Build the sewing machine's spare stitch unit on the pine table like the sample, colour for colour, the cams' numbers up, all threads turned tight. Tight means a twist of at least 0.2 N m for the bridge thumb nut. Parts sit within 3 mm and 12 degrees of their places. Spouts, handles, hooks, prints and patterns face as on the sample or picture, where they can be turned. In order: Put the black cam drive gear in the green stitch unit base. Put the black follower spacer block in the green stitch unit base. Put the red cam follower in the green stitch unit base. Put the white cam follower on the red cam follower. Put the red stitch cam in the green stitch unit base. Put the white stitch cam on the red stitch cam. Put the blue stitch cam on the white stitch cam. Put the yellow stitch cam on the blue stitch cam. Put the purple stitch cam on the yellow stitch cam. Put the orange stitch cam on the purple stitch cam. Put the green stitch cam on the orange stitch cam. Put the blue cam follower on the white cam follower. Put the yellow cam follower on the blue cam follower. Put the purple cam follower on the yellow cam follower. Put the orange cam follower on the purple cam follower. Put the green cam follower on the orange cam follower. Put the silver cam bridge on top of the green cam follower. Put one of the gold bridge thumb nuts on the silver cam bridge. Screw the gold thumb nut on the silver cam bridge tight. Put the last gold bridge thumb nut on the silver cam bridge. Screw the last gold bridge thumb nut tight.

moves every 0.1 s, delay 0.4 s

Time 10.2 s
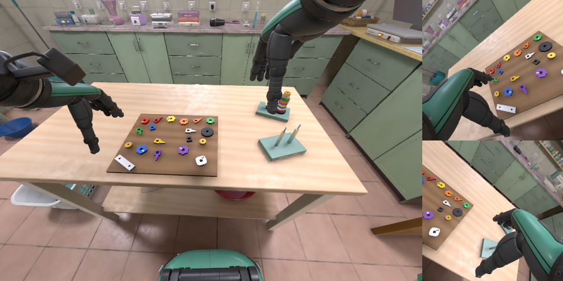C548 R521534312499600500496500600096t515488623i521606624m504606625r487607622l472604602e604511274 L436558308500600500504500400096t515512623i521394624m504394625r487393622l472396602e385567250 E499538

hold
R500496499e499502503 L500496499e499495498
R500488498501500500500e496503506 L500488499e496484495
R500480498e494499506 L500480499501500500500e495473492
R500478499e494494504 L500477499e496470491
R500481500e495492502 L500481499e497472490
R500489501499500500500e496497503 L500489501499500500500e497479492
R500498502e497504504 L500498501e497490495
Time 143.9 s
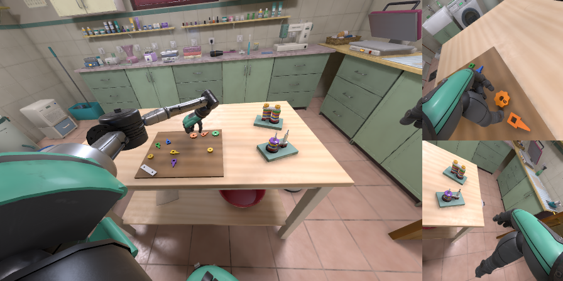C541 R569538287499600500554500584096t515488623i521606624m504606625r487607622l472604602e613525213 L464611397501599515600500497030t515484625i515422626m506457574r490460566l479461559e435552325 E534534

L499510501
L500506500
hold
hold
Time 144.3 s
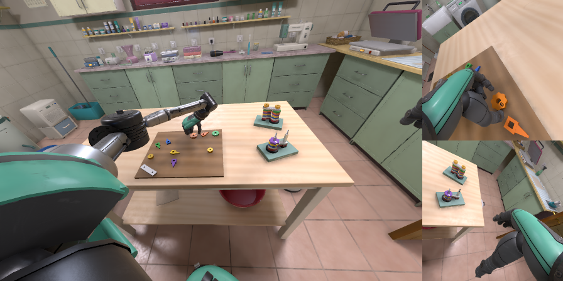C541 R569538287499600500554500584096t515488623i521606624m504606625r487607622l472604602e613525213 L462615399501599515600500497030t515484625i515422626m506457574r490460566l479461559e436553325 E534534

Lt500497500i500504500
Lt500495500i500506500
Li500507500
Lt500494499i500507499
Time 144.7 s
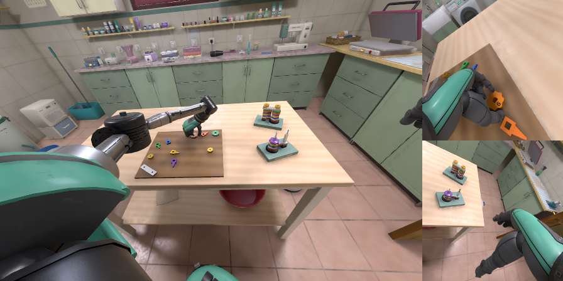C541 R569538287499600500554500584096t515488623i521606624m504606625r487607622l472604602e613525213 L462618399501599515600500497030t515484625i515422626m506457574r490460566l479461559e437555325 E534534

Lt500494499i500507499
Lt500499500i500502500
Lt500496499i500506499m500500499r500499499
Lt500493499i501508499m500500497r500500497l500500497
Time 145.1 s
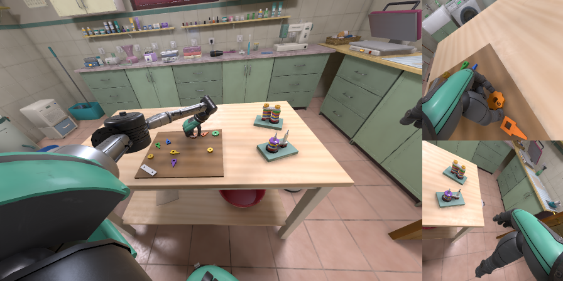C541 R569538287499600500554500584096t515488623i521606624m504606625r487607622l472604602e613525213 L462618399501599515600500497023t515481625i515428626m506457574r490460566l479461559e437555325 E534534

hold
Lt500492499m500500497r500500497
Lm500500497r500500497l501499498
Li501507498m500500497l501499498
Lt501493499m500500497r500500497l500499498
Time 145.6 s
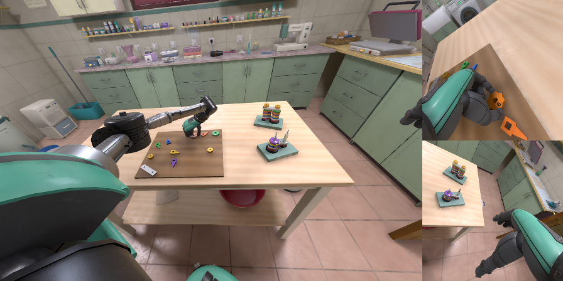C541 R569538287499600500554500584096t515488623i521606624m504606625r487607622l472604602e613525213 L462618399501599515600500497021t515479624i515430626m506457573r490460565l479461559e437555325 E534534

L500498500
L503487499500502500500m500499498r499499498l500499498
L509474496500505500500
L527472489500513500500
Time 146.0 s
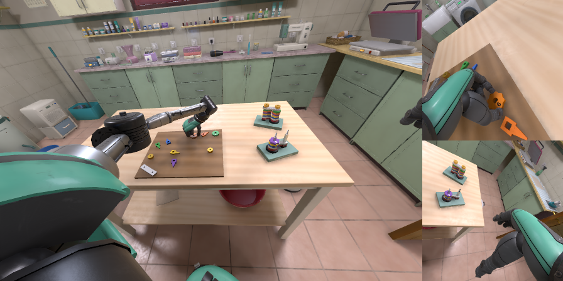C541 R569538287499600500554500584096t515488623i521606624m504606625r487607622l472604602e613525213 L462618399501599515600500497020t515479624i515431626m506457569r491460561l479460555e437555325 E534534

L544477483500522500500
L554481479500527500500e501493502
L557482478500529500500e505493503
L558482478500529500500e508494503
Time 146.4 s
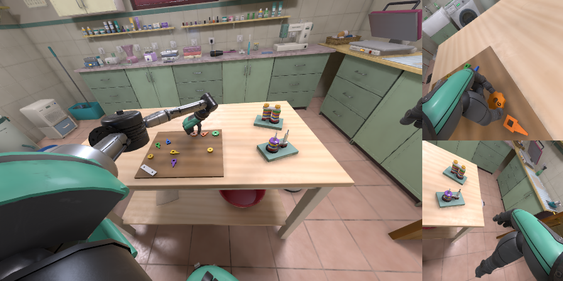C541 R569538287499600500554500584096t515488623i521606624m504606625r487607622l472604602e613525213 L464613398501599515600500494021t515479625i515431625m506456566r490459559l478459553e435553324 E534534

L558482478500529500500e512495503
L557482478500530500500e514495503
L558481478500530500500e516495503
L558482478500529499500e518495503
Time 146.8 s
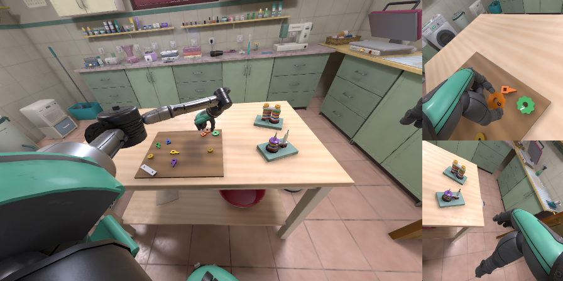C541 R569538287499600500554500584096t515488623i521606624m504606625r487607622l472604602e613525213 L485603391506599514591500458021t515479625i515431625m506456566r490459558l478459553e435550325 E534534

L558482479500529499500e521493503
L557482479499529500500
L557482478499529500500
L556485479500529499500
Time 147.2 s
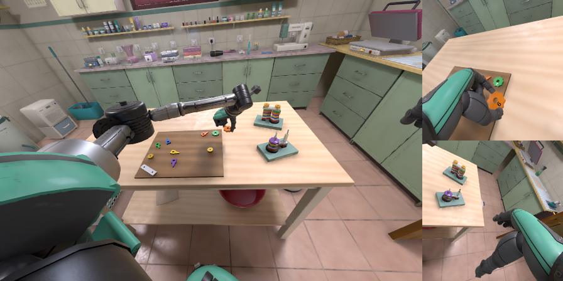C541 R569538287499600500554500584096t515488623i521606624m504606625r487607622l472604602e613525213 L511596382511599510564501423021t515479625i515431625m506456566r490459558l478459553e442548327 E534534

L553489480500527499500
L543499483500522499500e521498498
L531508488500516499500
L516508495500509499500
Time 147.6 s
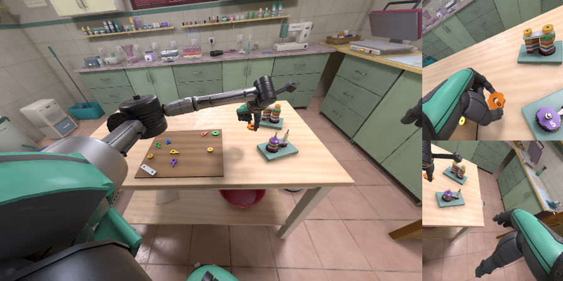C541 R569537287499600500554500584096t515488623i521606624m504606625r487607622l472604602e613525213 L536588372514599503526500403021t515479625i515431625m506456566r490459558l478459553e452545328 E534534

hold
hold
L499500500
hold
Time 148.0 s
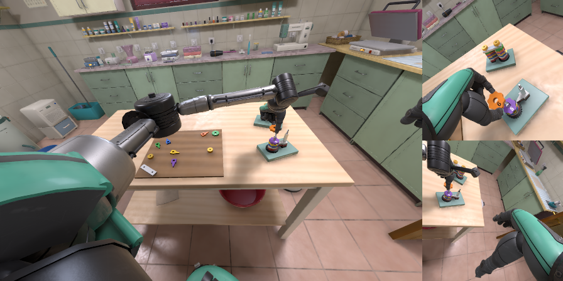C541 R569538287499600500554500584096t515488623i521606624m504606625r487607622l472604602e613525213 L555587365515599499493500400021t515479625i515431625m506456566r490459558l478459553e461545327 E534534

L500502500500501500500
L499506500500502500500
L499513500
L500517500
